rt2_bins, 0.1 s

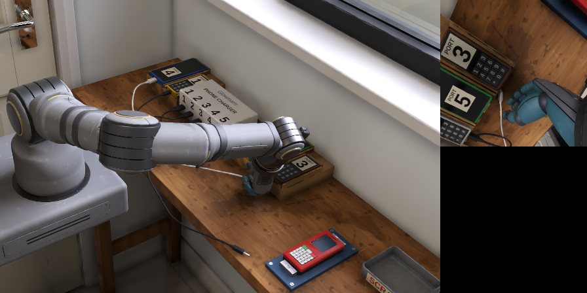R 430 -165 844, 20 88 -44, -18 -40 -90, 12, tips 12 27 105, 18 52 105, 3 51 105. Base. Camera -267 -941 1689, 50 63 -60, 81 -59 5

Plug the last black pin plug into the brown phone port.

0 127 129 129 120 132 119 207 128 128 128 128 129 128 128 128 128 128 128 128
